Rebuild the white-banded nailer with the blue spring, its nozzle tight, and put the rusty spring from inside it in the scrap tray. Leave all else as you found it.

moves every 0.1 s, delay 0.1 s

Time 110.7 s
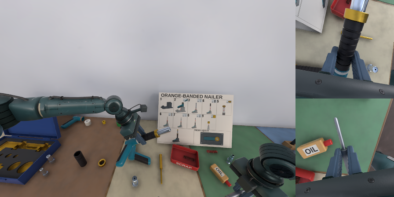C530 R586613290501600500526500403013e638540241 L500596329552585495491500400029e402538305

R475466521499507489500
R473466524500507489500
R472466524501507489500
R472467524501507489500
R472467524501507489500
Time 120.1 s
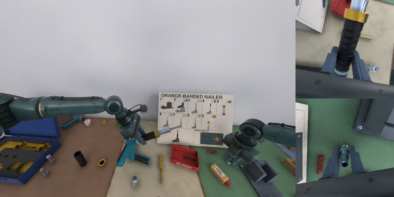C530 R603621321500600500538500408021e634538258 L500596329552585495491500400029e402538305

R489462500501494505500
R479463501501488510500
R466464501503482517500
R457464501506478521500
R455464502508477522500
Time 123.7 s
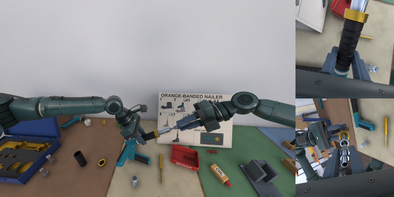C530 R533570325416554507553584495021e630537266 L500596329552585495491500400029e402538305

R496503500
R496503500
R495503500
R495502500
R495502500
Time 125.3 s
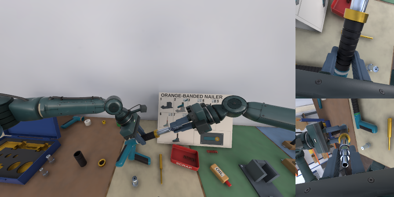C530 R528573326416553507553585495021e628537270 L500596329552585495491500400029e402538305

hold
R500500500497502500500
R500500500480513502500
R500499500461525504500
R500499500453530504500e498487501
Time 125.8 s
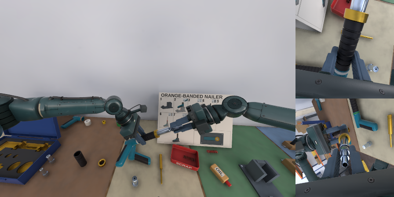C530 R528573325416553507549582471021e628535270 L500596329552586495491500400029e402538305

R499499500452531504500
R500500500452531504500e499494500 L499499499
R500500500452531504500e500501500
R500500500452532504500
R500499500452532504500e499498500
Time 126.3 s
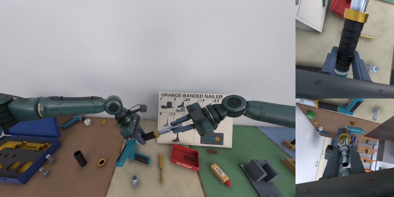C530 R528573325416553507504520402021e628531270 L500596329552585495491500400029e402538305

R500499500452532504500
R500499501452532505500e500501500
R500499500452532505500e501502499
R501501500451532504500e500501500
R500500500451531504500e500500500
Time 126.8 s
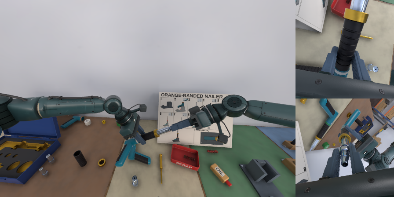C530 R528573325415553507455436438021e628531270 L500596329552585495491500400029e402538305

R500500500452531504500e500501500
R500500500452532504500
R501500500451532504500e500499500
R500500500451531504500e500502501 L500498500500500501500
R500500500451531504500e500502501
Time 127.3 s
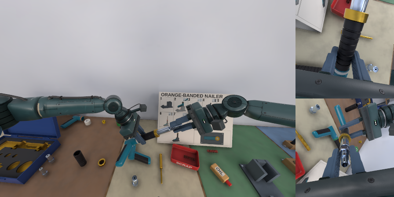C530 R528573325416553508454421541021e628531270 L500596329552585495491499400029e402538305

R500500499451531504500
R500500499452531504500e499496500
R500500500452531504500e500500500
R500500500451531504500e500501500
R500499500451532504500
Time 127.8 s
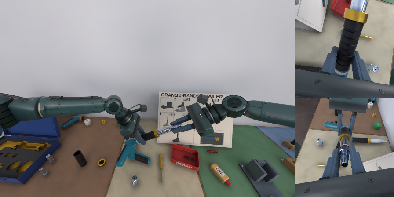C530 R528573325416553507503491600021e627531270 L500596329552585495491500400029e402538305

R500499500455530504500e500497499
R500499500472519502500
R500501500490507501500
R500500500
hold
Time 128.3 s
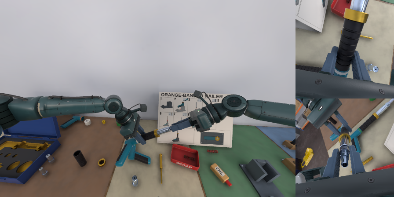C530 R528573325416553507534543584021e627530270 L500596329552585495491500400029e402538305

R500499500503499500510
R500500500514491499509
R500500500528482497500
R500501500539475496500
R500500499546471496500
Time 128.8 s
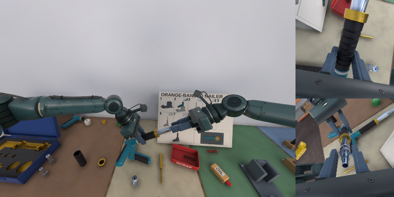C530 R528572326416553507518515597030e628533270 L500596329551586495491500400029e402537305

R500500499549468496500
R500500500550468496500e501513500
R500500500550468496500
R500500500550468496500
R500500500550468496500e500511500
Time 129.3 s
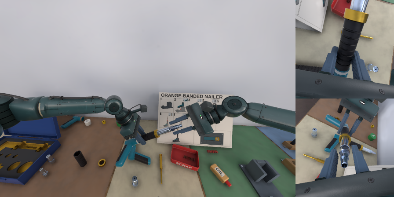C530 R528573325416553507463432563030e629542270 L500596329551586495491500400029e402538305

R500500500550468495500
R499500499550468495500
R499500499550468496500
R500500500550468496500e499510500
R500500500550468495500
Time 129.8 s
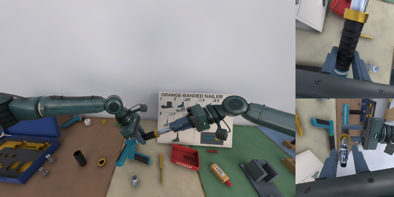C530 R527573325415553508449425458030e628548270 L500596329551586495491500400029e402537305

R500500500550468495500
R500500500550468496500e499509500
R500500500550468496500
R500499500550468495500
R500500499550468495500
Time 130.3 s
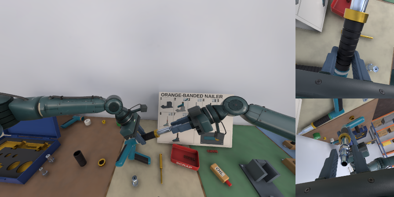C530 R528573326416553508493503400030e628553270 L500596329551586495491500400029e402537305

R500500499550468496500e498508500
R500500499550468496500
R500500500550468495500
R500500500550468495500
R500500500546470496500e498508500
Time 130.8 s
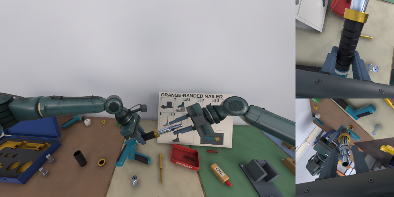C530 R528573325416553507545577455030e626559270 L500596329551586495491500400029e402538305

R499500500529481498500
hold
hold
hold
R501499499500500500471
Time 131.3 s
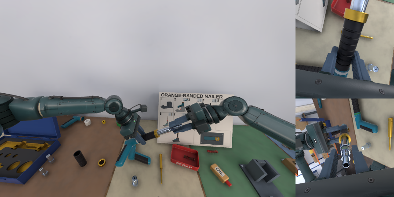C530 R527573326416553507553585495030e626560270 L500596329551586495491500400029e402538305

hold
R500500500
hold
R500500500489507501500
R500500500470520503500
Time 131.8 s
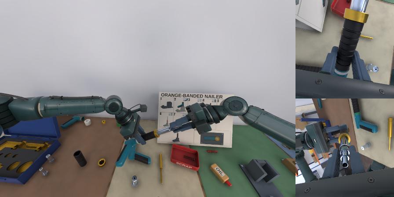C530 R528573325416553507553585493021e626560270 L500596329552586495491500400029e402538305

R500499500456529504500e503491499
R500499500452531504500
R500499500452531504500e503488500
R500500500452531504500
R500500500452531504500
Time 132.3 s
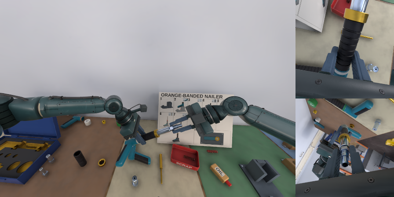C530 R528573325416553507521545413021e627555270 L500596329552585495491500400029e402538305

R500500500451532504500e502489500
R500500500451532504500
R500499500452531504500
R500500500452531504500e501490500
R500500500451532504500
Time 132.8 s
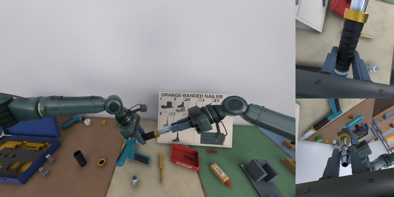C530 R527573325415553507467457416021e628550270 L500596329552585495491500400029e402538305

R500500500451532504500
R500500500452531503500e501486501
R500500500452531503500
R500500499451531504500
R501500499451531504500
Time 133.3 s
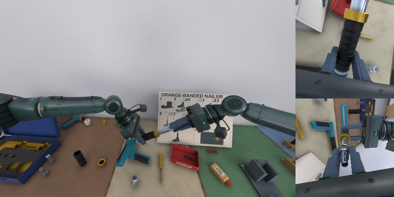C530 R527573326415553507448415509021e628543270 L500596329552585495491499400029e402538305

R501500499452531503500e500486500 Le500499500
R500500500451531503500
R500500500451531504500
R500500500451531504500e499487501
R500499499452531504500
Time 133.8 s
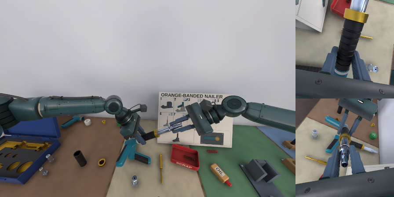C530 R527573326415553507486465592021e628537270 L500596329552586495491499400029e402538305

R500499499452531504500e498482500
R500500500451531504500
R500499500462524503500
R501499500482512501500
hold
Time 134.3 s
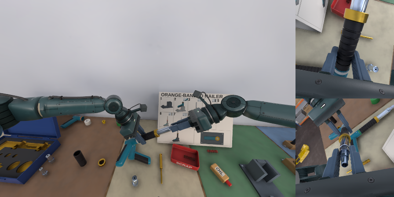C530 R527573325415553507533542585021e627530270 L500596329552585495491500400029e402538305

hold
R500500500514491499510
R500500500529481497509
R501500500540475496500
R500500500547471496500e502513499
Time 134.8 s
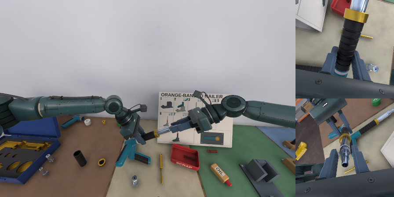C530 R527573326416553507518515597030e628534270 L500596329551586495491500400029e402538305

R500500499550468496500
R500500499550468495500
R500500500550468495500e500512501
R499500500550468496500
R500500500549468496500
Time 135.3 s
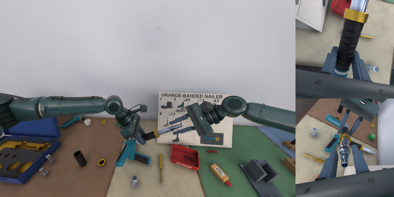C530 R527573326416553508463432563030e628542270 L500596329551586495491500400029e402538305

R500500499549468495500e500509500
R500500500550468496500
R499499500550468496500
R500500500550468496500e499511500
R500500499550468495500
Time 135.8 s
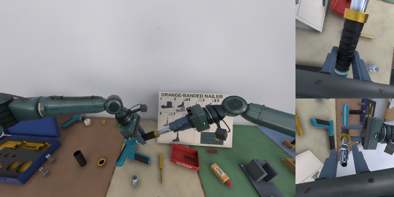C530 R527573326415553508449424459030e628548270 L500596329551586495491500400029e402538305

R500500499550468495500
R500500500550468496500e499508500
R500500500550468496500
R500500500550468495500
R499500499550468495500
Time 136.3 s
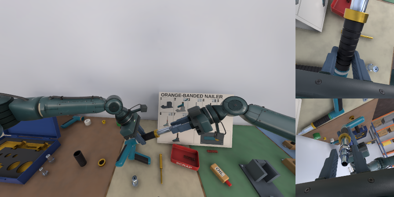C530 R527573326416553508493502400030e627553270 L500596329551586495491500400029e402538305

R500500500550468496500e498509500
R500500500550468496500
R500500500550468496500
R500500499550468495500
R500500500547470496500e498507500
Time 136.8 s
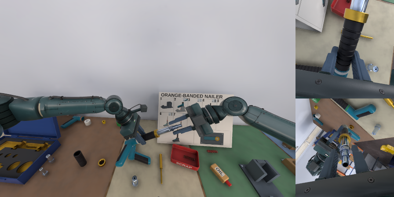C530 R527573326416553507545577455030e626559270 L500596329551586495491500400029e402538305

R499499500529481498500
R500499500510493499500
hold
hold
R500500500500501500471
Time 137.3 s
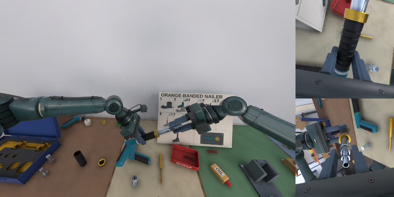C530 R527573326416553507553585496030e626560270 L500596329551586495491500400029e402538305

hold
hold
hold
R500500499497502501500
R500500499480513502500
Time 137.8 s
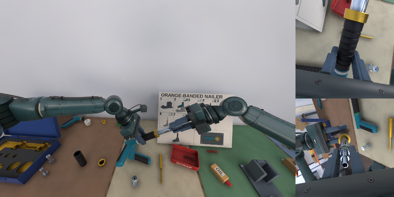C530 R527573326416553507553585495021e626560270 L500596329551586495491500400029e402538305

R500500500461525503500
R500499500453530504500e502490501
R500500500452531504500
R500500500452531504500
R500500500452531504500e503490499
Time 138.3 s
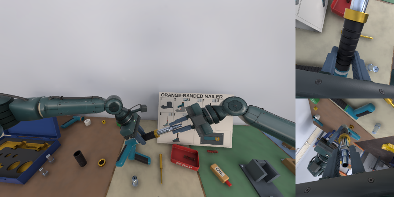C530 R527573326416553507526553419021e627556270 L500596329552586495491500400029e402538305

R500500500451531504500
R500500499451532504500
R500500499451532504500e502488500
R500499500452531504500
R500499500452531504500
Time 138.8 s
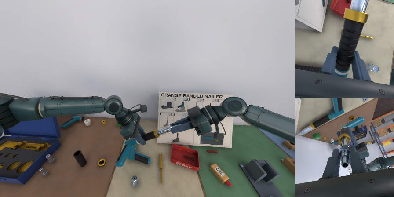C530 R527573325415553507471465411021e628550270 L500596329552585495491500400029e402538305

R500500500451531504500e501489500
R500500500451531504500
R501500500452532503500
R500501500452531503500e501486501
R500500500451531504500
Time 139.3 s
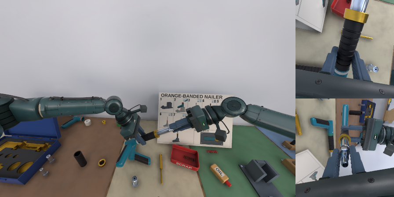C530 R527574325415553507447415498021e628545270 L500596329552585495491500400029e402539305

R500499500451531504500
R501499500451531504500
R501500499451531504500
R500500500452531503500e499485501
R500500500452531503500
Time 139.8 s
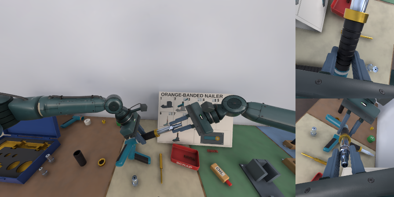C530 R527573326415553507480456588021e628538270 L500595329551586495491499400029e402537305

R500500499451531504500e498484501
R501500499451531504500
R501499500455529504500
R500499500472518502500
R501500500490507500500
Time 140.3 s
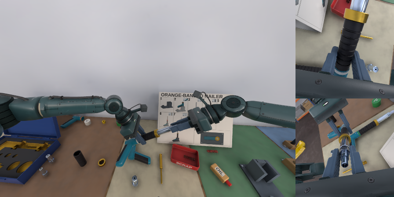C530 R527573326415553507532539586021e627531271 L500596329551586495491500400029e402538305

hold
R501500500500500500500
hold
hold
R500500499514491499510
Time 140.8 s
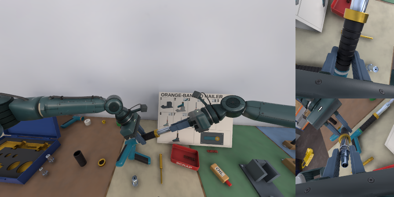C530 R527573326415553507534543584021e627531271 L500596329551586495491500400029e402538305

R500500499530481497508e501507500
R501500500541475496500
R500499500546471496500
R500500499549468496500e501514500
R500500500550468495500
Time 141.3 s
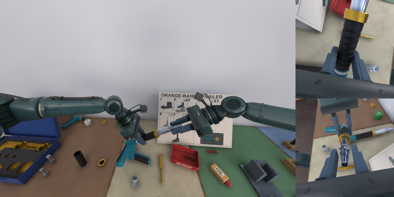C530 R527574325416553507495479598029e628538270 L500596329551586495491500400029e402538305

R500500500550468495500
R500500499550468496500e500512500
R500500500550468496500
R500499500550468496500
R500500500550468495500
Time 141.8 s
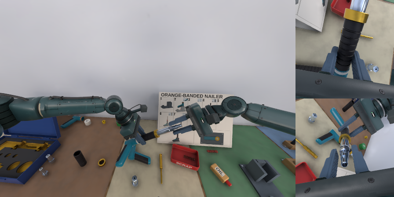C530 R527573325416553508450417524029e628544270 L500596329551586495491500400029e402538305

R500500499550468495500e499510500
R499500499550468496500
R499500500550468496500e499509500
R500500500550468495500
R500499500550468495500
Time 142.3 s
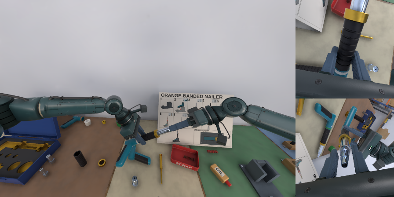C530 R527574326415553508461449423029e628551270 L500596329551586495491500400029e402538305

R500500499550468495500
R500500500550468496500e498508501
R500500500549468496500
R500500500550468495500
R500500499550468495500
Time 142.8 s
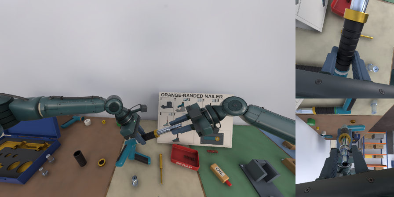C530 R527573326415553507516539409029e627556270 L500596329551586495491500400029e402538305

R499500499550468496500e498508500
R499500500550468496500
R500500500547470496500
R500500500529481497500
R500500500510493499500
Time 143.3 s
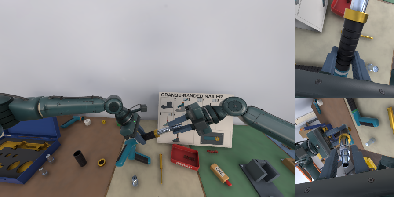C530 R527573325416553507552585491029e625561270 L500596329551586495491500400029e402538305

hold
hold
R500500500500501500471
hold
R500500499500500500500
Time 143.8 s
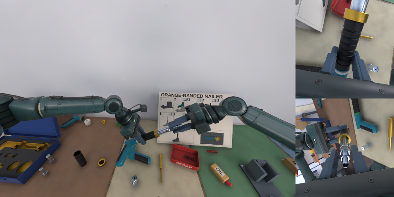C530 R527573326416553508553585495022e625561270 L500596329551586495491500400029e402538305

hold
R500499500497502500500
R500499500480513502500e502493500
R500500500461525504500
R501500500453530504500
